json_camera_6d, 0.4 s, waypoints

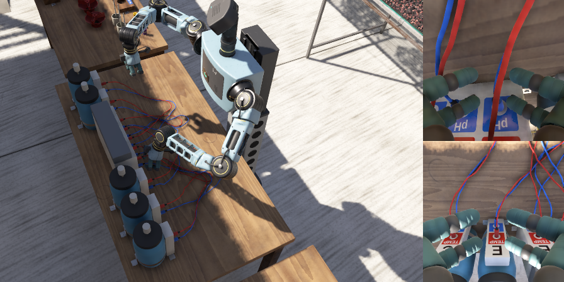R -369 -326 1950, -5 60 80, 45 73 -52, 25, tips 19 -21 109, 19 21 109, -19 21 109, -19 -21 109. L -293 107 1889, -43 61 66, 23 79 -57, 30, tips 19 23 109, 19 -23 109, -19 -23 109, -19 23 110. Base. Camera 1626, 5 -60 -80
{"right": {"position": [-0.369, -0.326, 1.950], "rotation": [0.892, -0.334, 0.306, 0.450, 0.728, -0.516], "gripper": 0.025, "thumb": [0.019, -0.021, 0.109], "index": [0.019, 0.021, 0.109], "middle": [-0.019, 0.021, 0.109], "ring": [-0.019, -0.021, 0.109]}, "left": {"position": [-0.293, 0.107, 1.889], "rotation": [0.870, 0.094, 0.484, 0.234, 0.786, -0.573], "gripper": 0.030, "thumb": [0.019, 0.023, 0.109], "index": [0.019, -0.023, 0.109], "middle": [-0.019, -0.023, 0.109], "ring": [-0.019, 0.023, 0.110]}, "base": [0.000, 0.000, 0.000]}

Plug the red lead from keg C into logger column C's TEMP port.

{"right": {"position": [-0.369, -0.326, 1.950], "rotation": [0.892, -0.334, 0.306, 0.450, 0.729, -0.515], "gripper": 0.026, "thumb": [0.019, -0.021, 0.110], "index": [0.019, 0.021, 0.109], "middle": [-0.019, 0.021, 0.109], "ring": [-0.019, -0.021, 0.109]}, "left": {"position": [-0.297, 0.113, 1.896], "rotation": [0.867, 0.099, 0.489, 0.234, 0.785, -0.574], "gripper": 0.030, "thumb": [0.019, 0.023, 0.109], "index": [0.019, -0.023, 0.109], "middle": [-0.019, -0.023, 0.109], "ring": [-0.019, 0.023, 0.109]}, "base": [0.000, 0.000, 0.000]}
